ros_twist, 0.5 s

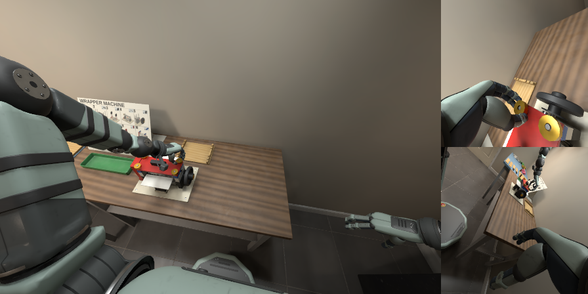R 299 -393 189, 0 0 -100, 42 91 0, 79, tips 13 -7 104, 20 85 106, 5 85 105, -9 34 55. L 477 265 157, 2 -3 -100, -91 41 -3, 20, tips 12 -22 104, 20 -55 105, 5 -54 105, -8 -37 47. Base. Camera 130 12 686, 65 12 -75, 18 -98 0

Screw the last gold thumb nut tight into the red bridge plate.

right_twist: {linear: {x: 0.000, y: 0.000, z: 0.000}, angular: {x: 0.00, y: 0.00, z: 0.00}}
right_gripper: {position: 0.079}
right_thumb: {thumb_x: 0.000, thumb_y: 0.000, thumb_z: 0.000}
right_index: {index_x: 0.000, index_y: 0.000, index_z: 0.000}
right_middle: {middle_x: 0.000, middle_y: 0.000, middle_z: 0.000}
right_ring: {ring_x: 0.000, ring_y: 0.000, ring_z: 0.000}
left_twist: {linear: {x: 0.001, y: 0.000, z: -0.002}, angular: {x: 0.00, y: -0.01, z: -1.50}}
left_gripper: {position: 0.005}
left_thumb: {thumb_x: 0.001, thumb_y: -0.012, thumb_z: -0.004}
left_index: {index_x: -0.001, index_y: 0.007, index_z: -0.004}
left_middle: {middle_x: 0.000, middle_y: 0.004, middle_z: -0.004}
left_ring: {ring_x: 0.000, ring_y: 0.000, ring_z: 0.000}
cmd_vel: {linear: {x: 0.000, y: 0.000}, angular: {z: 0.000}}
